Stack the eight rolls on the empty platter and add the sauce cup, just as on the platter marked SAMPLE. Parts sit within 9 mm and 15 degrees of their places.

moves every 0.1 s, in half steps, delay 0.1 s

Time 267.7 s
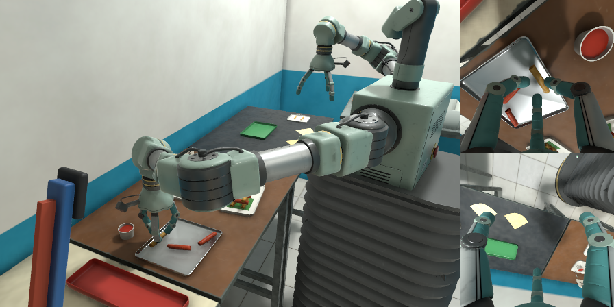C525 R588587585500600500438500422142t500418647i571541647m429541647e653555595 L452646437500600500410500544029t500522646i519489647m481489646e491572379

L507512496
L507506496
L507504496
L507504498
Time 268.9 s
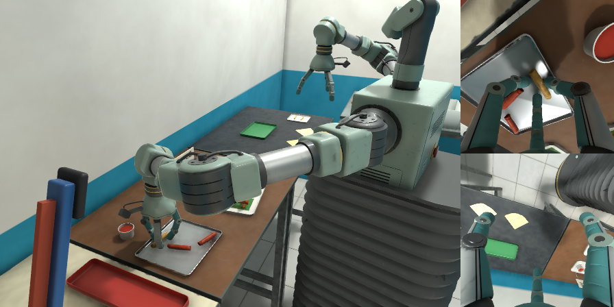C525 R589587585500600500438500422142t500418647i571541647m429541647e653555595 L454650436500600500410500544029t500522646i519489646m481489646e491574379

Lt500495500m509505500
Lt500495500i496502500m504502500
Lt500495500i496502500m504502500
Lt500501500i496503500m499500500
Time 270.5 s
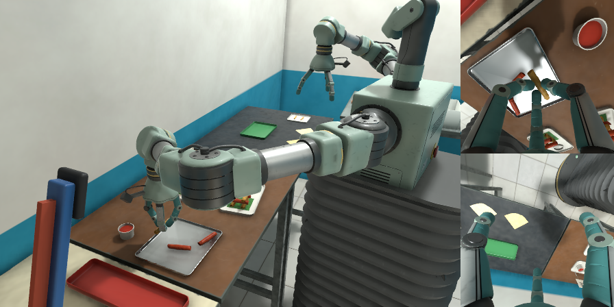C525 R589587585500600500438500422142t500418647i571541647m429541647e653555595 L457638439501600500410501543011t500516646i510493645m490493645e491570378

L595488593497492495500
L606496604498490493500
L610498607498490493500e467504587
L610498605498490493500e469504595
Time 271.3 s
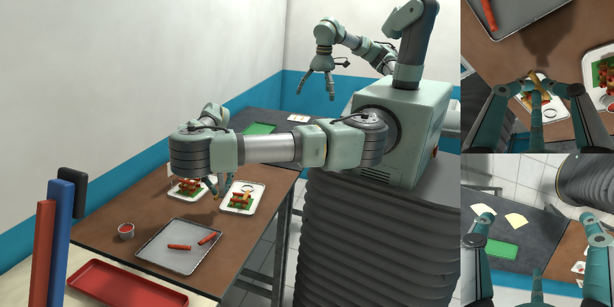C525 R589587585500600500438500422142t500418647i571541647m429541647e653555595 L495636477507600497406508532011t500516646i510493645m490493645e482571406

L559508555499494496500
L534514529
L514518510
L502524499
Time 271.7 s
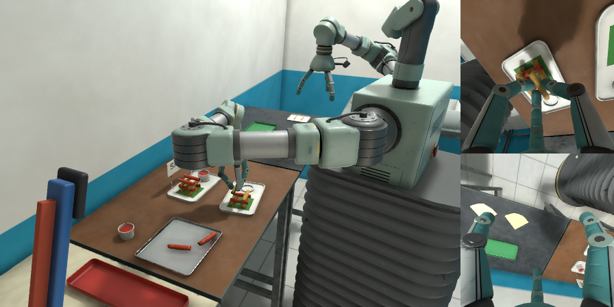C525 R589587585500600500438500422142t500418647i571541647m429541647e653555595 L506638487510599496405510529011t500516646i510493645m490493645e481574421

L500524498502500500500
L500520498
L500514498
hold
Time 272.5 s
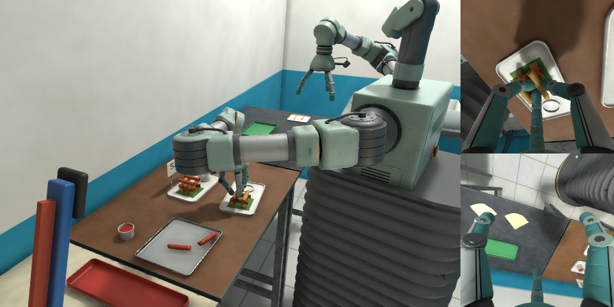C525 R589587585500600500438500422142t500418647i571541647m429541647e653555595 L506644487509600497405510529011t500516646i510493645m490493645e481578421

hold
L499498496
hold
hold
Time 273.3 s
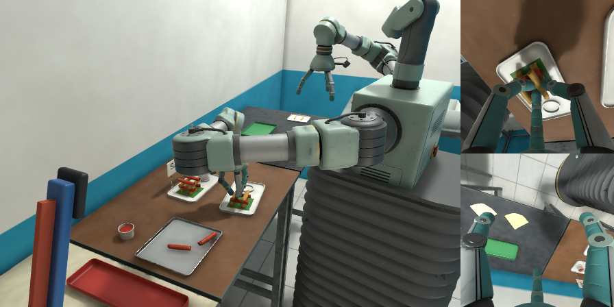C525 R589587585500600500438500422142t500418647i571541647m429541647e653555595 L505644487509600497405510529011t500516646i510493645m490493645e481578421

Lt500503500i506498501m494498501
Lt500506500i508497501m491496501
Li508497502m491496502
Li505498501m495498501
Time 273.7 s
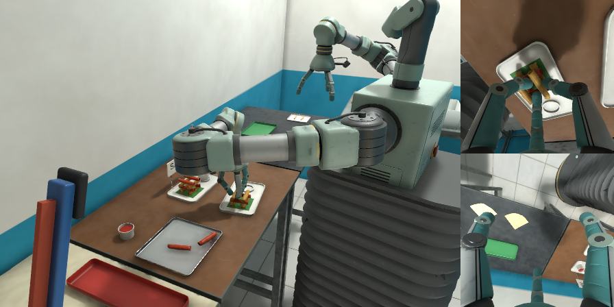C525 R589587585500600500438500422142t500418647i571541647m429541647e653555595 L505644487509600497405510529022t500520646i516491646m484490646e481578421

L502496499
L502490499
L500480498
L499470494
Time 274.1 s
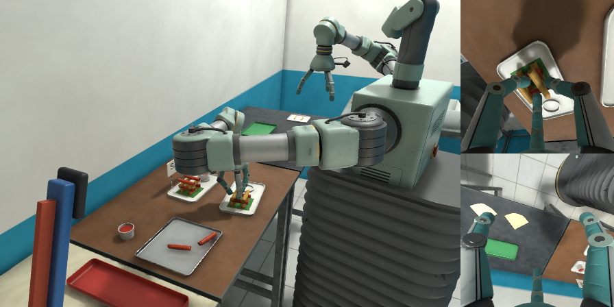C525 R589587585500600500438500422142t500418647i571541647m429541647e653555595 L505643487509600497405510529028t500522646i519489647m481489646e481578421

L495462486500502500500
L487466460501510502500
L476472430501518504500
L462484394501526506500
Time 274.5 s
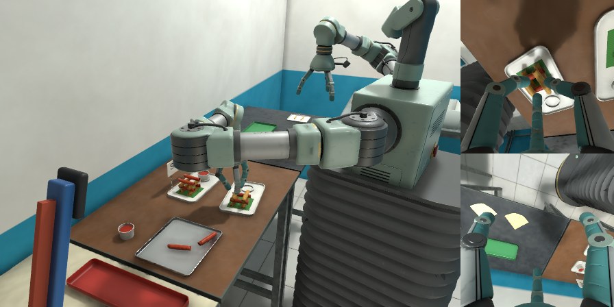C525 R589587585500600500438500422142t500418647i571541647m429541647e653555595 L504637482508600497406509532028t500522646i519489647m481489646e481574418

L452492369502532507500
L445498353504538507500
L445498353504538507500
L450504366502536507500
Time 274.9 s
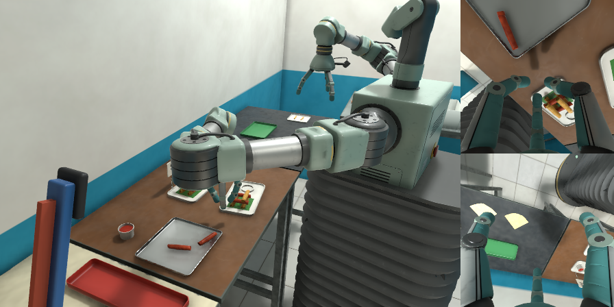C525 R589587585500600500438500422142t500418647i571541647m429541647e653555595 L494636458503600498415504552028t500522646i519489647m481489646e485570393

L458514385503530505500
L472524421501520502500
L484532455501512502500
L494528482500506502500
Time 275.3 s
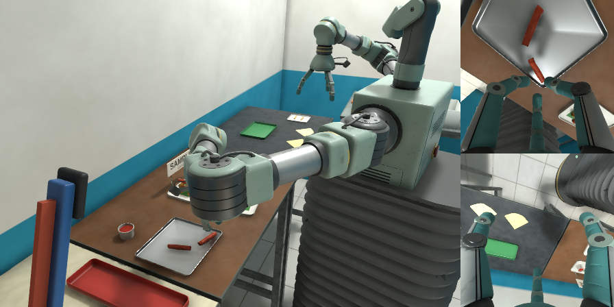C525 R589587585500600500438500422142t500418647i571541647m429541647e653555595 L487639439501600500425500566028t500522646i519489647m481489646e496570370

L499522496
hold
hold
L502498499
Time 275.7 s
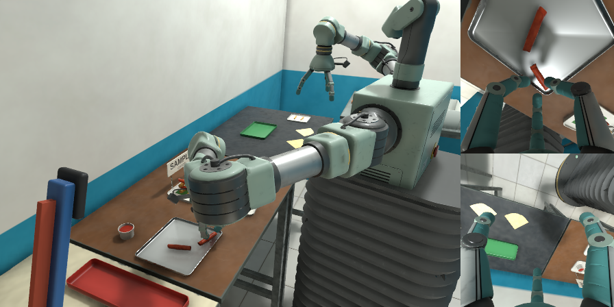C525 R588587585500600500438500422142t500418647i571541647m429541647e653555595 L486643437500600500426500567028t500522646i519489647m481489646e497572369

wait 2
L502506500
L502516500
L502524500
L502526500
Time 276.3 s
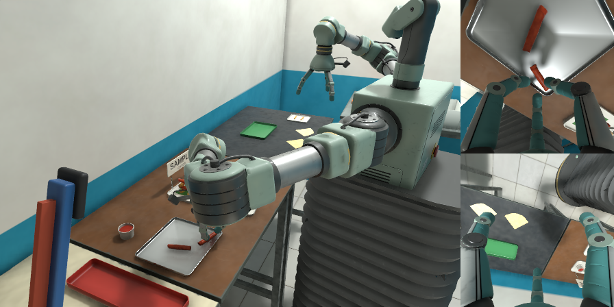C525 R589587585500600500438500422142t500418647i571541647m429541647e653555595 L486645437500600500426500567028t500522646i519489647m481489646e497572369

L500518502
L495512505
L495506505
L497504505
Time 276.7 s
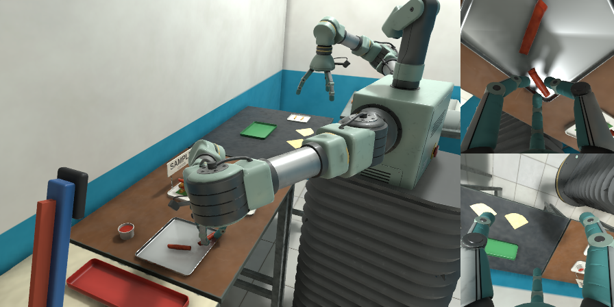C525 R589587585500600500438500422142t500418647i571541647m429541647e653555595 L486649438500600500426500567028t500522646i519489647m481489646e496573370

L497504503
hold
L500502500
hold
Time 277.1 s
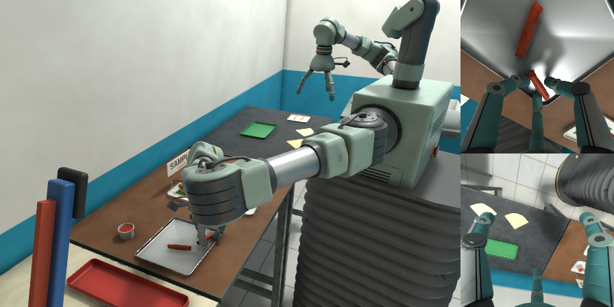C525 R589587585500600500438500422142t500418647i571541647m429541647e653555595 L485650439500600500426500567028t500522646i519489647m481489646e495574371

hold
Lt500496500i496502500m504502500
hold
Lt500496500i496502500m504502500
Lt500496500i496502500m504502500
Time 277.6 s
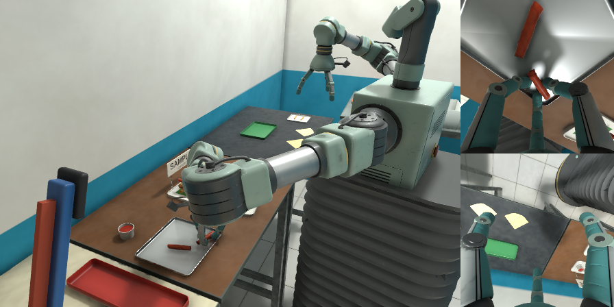C525 R589587585500600500438500422142t500418647i571541647m429541647e653555595 L485650439500600500426500567022t500519646i517491646m484491646e495574371

Lt500498500i496502500m504502500
Lt500501500i496503500m504503500
Lt500498499i498502499m502502499
Lt500495498i496503497m504503497
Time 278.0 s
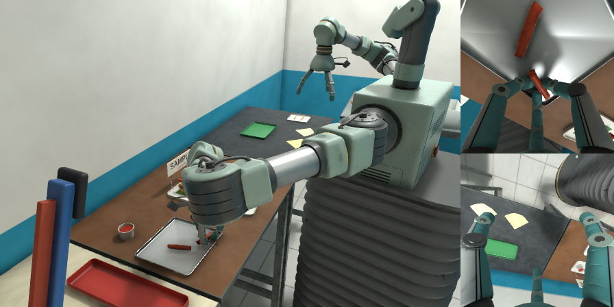C525 R589587585500600500438500422142t500418647i571541647m429541647e653555595 L485650439500600500426500567017t500518647i513492647m487492647e495574371

hold
Li497502498
hold
hold
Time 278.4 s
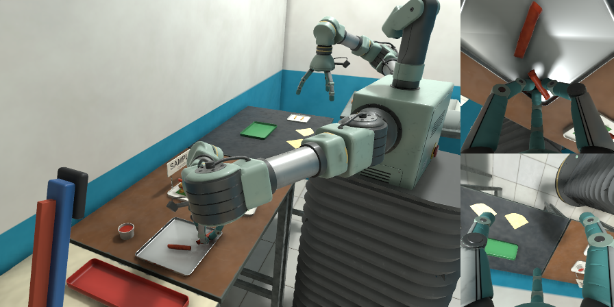C525 R589587585500600500438500422142t500418647i571541647m429541647e653555595 L485650439500600500426500567013t500517646i511493645m490493645e495574371

L502482499
L502462499
L501436502500502500500
L506422508500508500500
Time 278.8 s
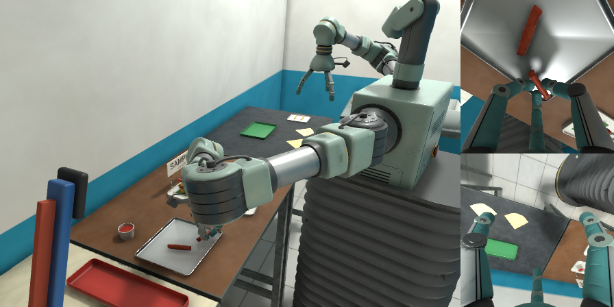C525 R588587585500600500438500422142t500418647i571541647m429541647e653555595 L485646439500600500426500567012t500516646i510493645m490493645e496573371

Re496502501 L516426527498522500500e484470525
L529444550497538497500
L543468578495558497500
L553486597495574497500
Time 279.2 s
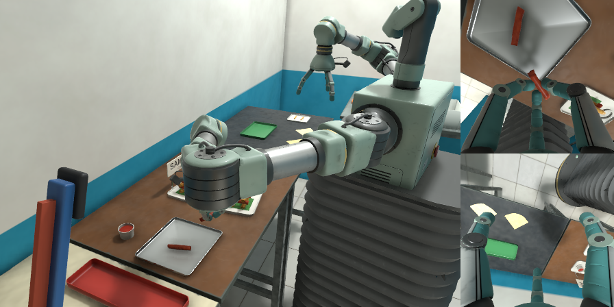C525 R589587585500600500438500422142t500418647i571541647m429541647e653555595 L488634445501600499439502579012t500516646i510493645m490493645e493568374

L558496607495582497500
L560498609492584498500
L561498605492582498500e466476648
L558498601494578499500
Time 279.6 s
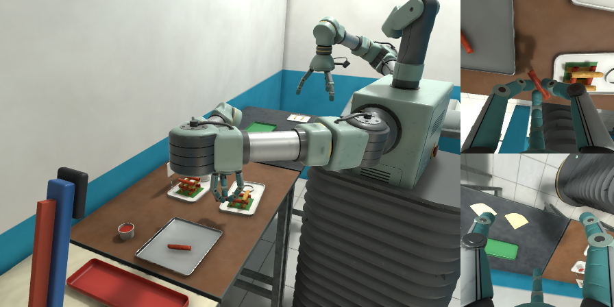C525 R588587585500600500438500422142t500418647i571541647m429541647e652555595 L499633465500600493488507599012t500516646i510493645m490493645e484565398

L546502581496564499500
L533506558498546501500
L520514529500526502500
L510520511
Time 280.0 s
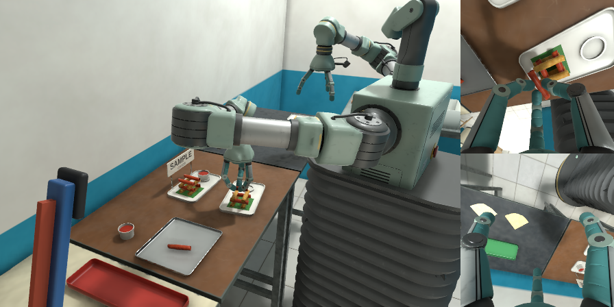C525 R589587585500600500438500422142t500418647i571541647m429541647e652555595 L507634480497599490526510596012t500516646i510493645m490493645e481562421

L502524500
L499524498500500498500
L499520496
L500514498
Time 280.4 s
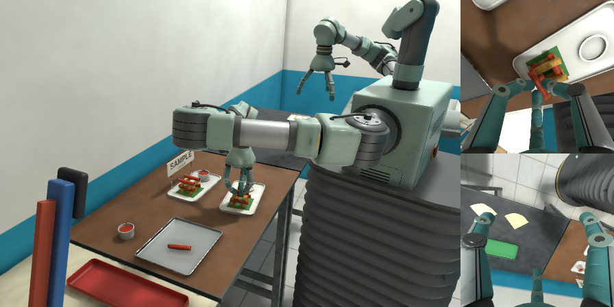C525 R589587585500600500438500422142t500418647i571541647m429541647e653555595 L507639481497599490529510595012t500516646i510493645m490493645e481564424

hold
hold
hold
Lt500496499m501502500
Lt500498499i501501500m499500500
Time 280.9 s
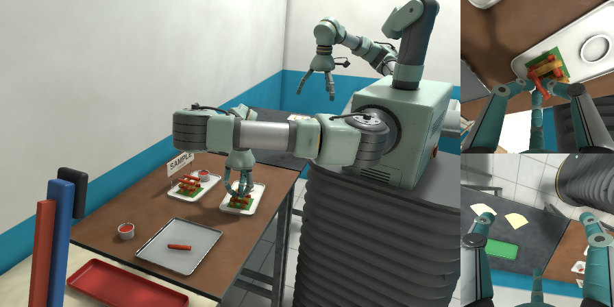C525 R589587585500600500438500422142t500418647i571541647m429541647e653555595 L507641481497599490529510595012t500516646i510493645m490493645e481566424

Lt500503500i505498501m494498501
Lt500506500i508497502m492496502
Li508496502m492497502
Li505498501
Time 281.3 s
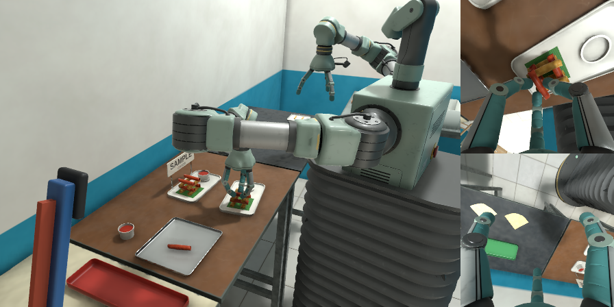C525 R589587585500600500438500422142t500418647i571541647m429541647e653555595 L507641481497599490529510595022t500520646i516491646m484490646e481566424

hold
L501490496
L501482496
L499470496
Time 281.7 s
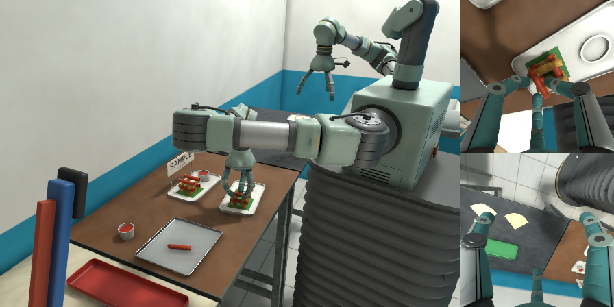C525 R589587585500600500438500422142t500418647i571541647m429541647e653555595 L507640481497599490529510595028t500522646i519489647m481489647e481565424

L495462488
L477464466502496500500
L457472440504494501500
L433484410504492499500
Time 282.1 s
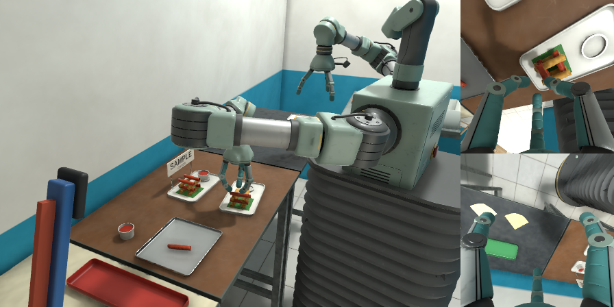C525 R589587585500600500438500422142t500418647i571541647m429541647e653555595 L504634477497600491527509596028t500522646i519489647m481489647e481562420

L418492389507492498500
L408498377507490498500
L406498372506488499500
L405498374504488499500
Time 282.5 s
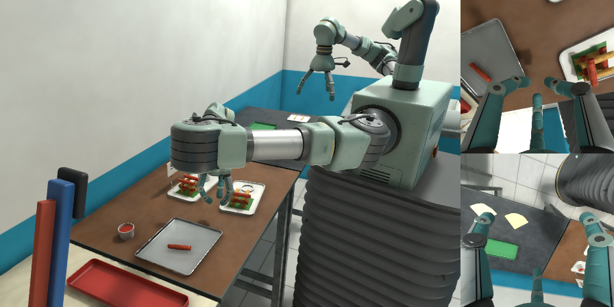C525 R589587585500600500438500422142t500418647i571541647m429541647e653555595 L489633457499600495522505597028t500522646i519489647m481489647e485562394

L408500377504490499500
L416508387504492499500
L429520402504492501500
L453534433
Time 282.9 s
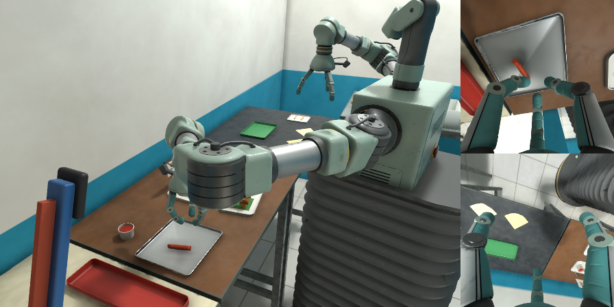C525 R589587585500600500438500422142t500418647i571541647m429541647e652555595 L472634435501600499515501599028t500522646i519489647m481489647e495565371

L474544463501496502500
L489540485
L499530498
L502516500
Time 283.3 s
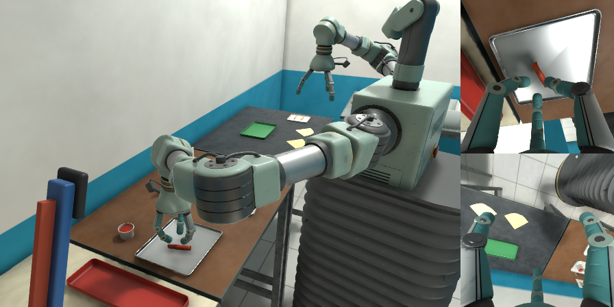C525 R588587585500600500438500422142t500418647i571541647m429541647e652555595 L466642427500600500513500599028t500522646i519489647m481489647e499569366

hold
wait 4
L502496500
L503496503
hold
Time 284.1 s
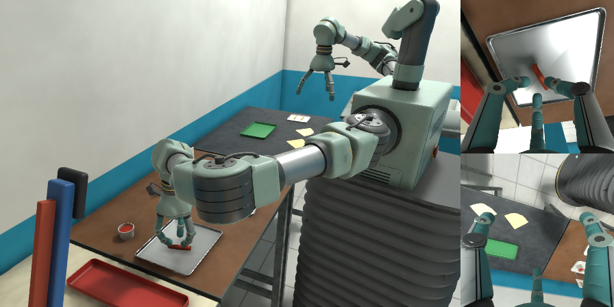C525 R588587585500600500438500422142t500418647i571541647m429541647e652555595 L466643428500600500513500599028t500522646i519489647m481489647e499569366

hold
hold
L502508499500502500500t500502500i502499500m498499500
L502520499
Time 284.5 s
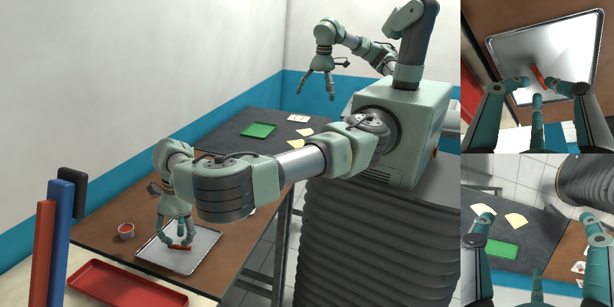C525 R589587585500600500438500422142t500418647i571541647m429541647e652555595 L466643428500600500513500599028t500522646i519489647m481489647e498569367

L502528500
L502528500
L502522500
L502514499
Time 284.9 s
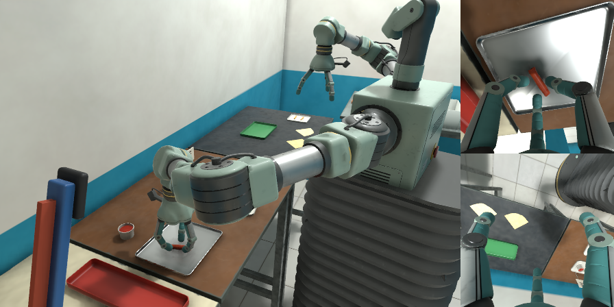C525 R588587585500600500438500422142t500418647i571541647m429541647e652555595 L466649428500600500514500599032t500524646i521488647m479488647e498570368

L502506499
hold
hold
Lt500492500i492504500m507504500
Lt500498499i498501499m502501499
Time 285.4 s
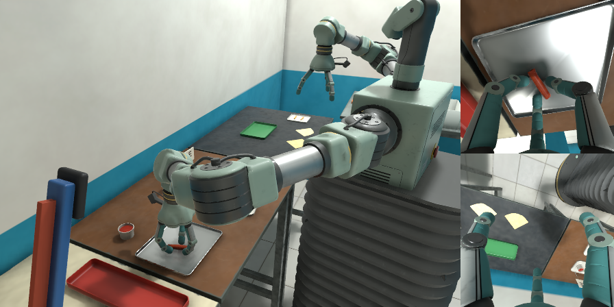C525 R589587585500600500438500422142t500418647i571541647m429541647e652555595 L467650428500600500513500599032t500524646i521488647m479488647e498571368

L502498500t500496499i494503498m506503498
Lt500496499i495503498m506503498
hold
Lm503502499
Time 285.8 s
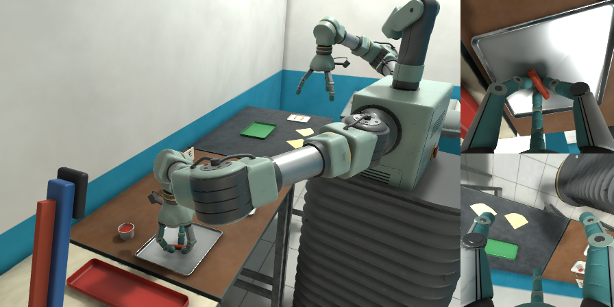C525 R588587585500600500438500422142t500418647i571541647m429541647e652555595 L467650428500600500513500599020t500519646i515491645m485491645e498571368

Li498502499m502502499
Lt500497499i498502499
hold
hold
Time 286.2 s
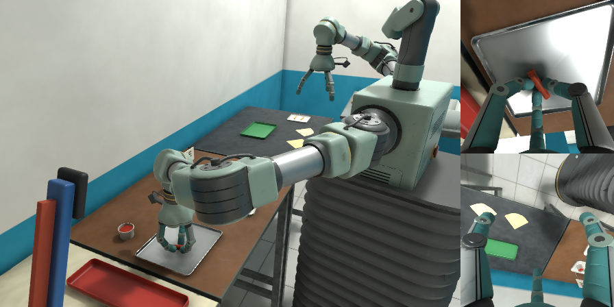C525 R589587585500600500438500422142t500418647i571541647m429541647e652555595 L467650428500600500514500599015t500517646i513492645m488492645e498571368

L502480499
L502462499
L503438503m501501500e502480499
L508424508e501472502
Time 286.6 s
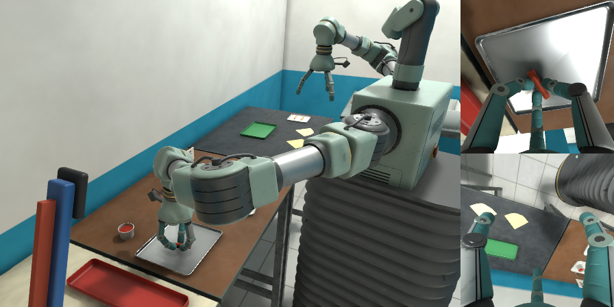C525 R588587585500600500438500422142t500418647i571541647m429541647e652555595 L467647428500600500514500599014t500517646i512493645m488493645e498570367

L525426533498504500500e487474519
L545444558496506499500e477476536
L566466592496508501500m501502499e460478564
L580484612494508501500
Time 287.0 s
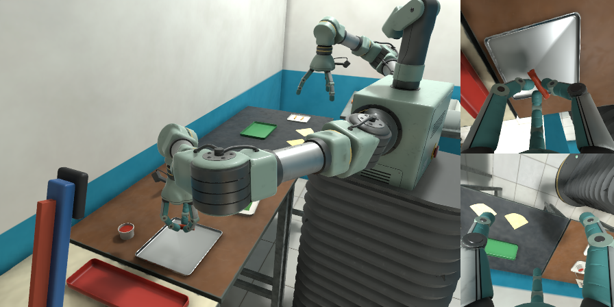C525 R589587585500600500438500422142t500418647i571541647m429541647e652555595 L471635434500600499515501599014t500517646i512493645m488492645e497566369

L591494625494508501500
L594498628494508501500i498501500
L594498628496508501500
L593498627496510501500
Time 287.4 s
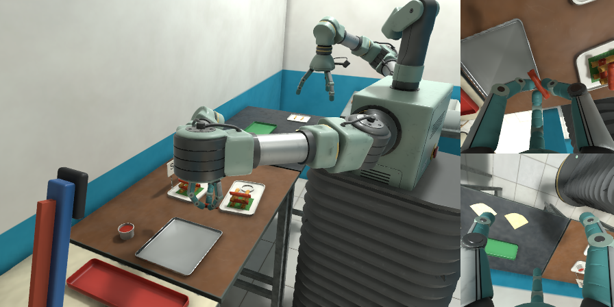C525 R588587585500600500438500422142t500418647i571541647m429541647e652555595 L486633456498600495521505598014t500517646i512493645m489493645e487562390

L592498623496510499500t500497499m501501500
L587498616496508499500
L570502593498506500500i499502499
L551508568498504501500m502502499
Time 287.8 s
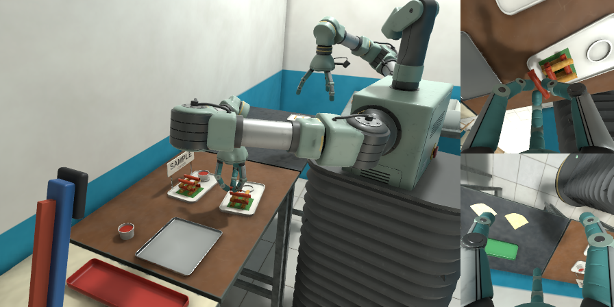C525 R589587585500600500438500422142t500418647i571541647m429541647e652555595 L503633480498600491526509596013t500516646i511492645m489493645e481561420

L528514536
L511520513500502500500
L502524500
L499524498
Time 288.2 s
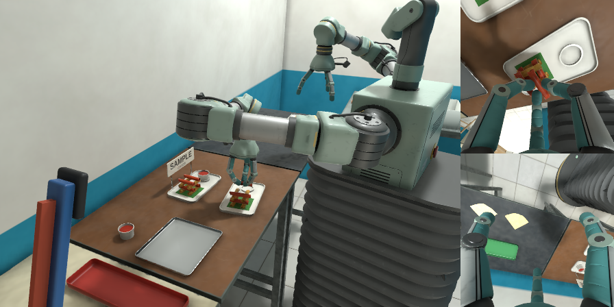C525 R589587585500600500438500422142t500418647i571541647m429541647e652555595 L510636489497599490528511595012t500516646i511493645m489493645e482563433

L500518498
L500512498
L501506496
hold
